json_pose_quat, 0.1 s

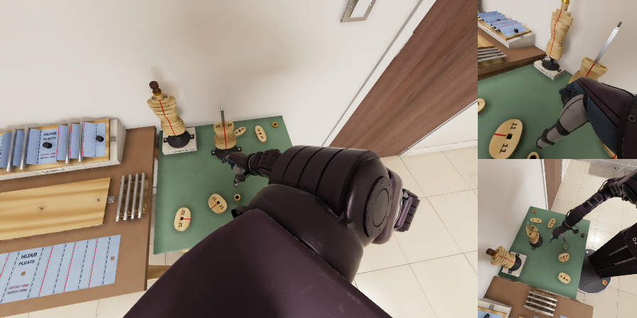R 305 -247 126, 17 38 -91, 92 -38 1, 60, tips 12 -10 103, 13 89 104, 5 37 62, -8 33 56, -18 32 50. Base. Head -49 61. Camera 92 -53 731, 32 -37 -87, -76 -65 0
{"arm": {"position": [0.305, -0.247, 0.126], "rotation": [0.115, -0.811, -0.544, -0.180], "gripper": 0.060, "thumb": [0.012, -0.010, 0.103], "index": [0.013, 0.089, 0.104], "middle": [0.005, 0.037, 0.062], "ring": [-0.008, 0.033, 0.056], "little": [-0.018, 0.032, 0.050]}, "base": [0.000, 0.000, 0.000], "head": [-0.858, 1.058]}

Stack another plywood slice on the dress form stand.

{"arm": {"position": [0.298, -0.207, 0.082], "rotation": [0.126, -0.792, -0.571, -0.176], "gripper": 0.061, "thumb": [0.012, -0.010, 0.104]}, "head": [-0.857, 1.058]}
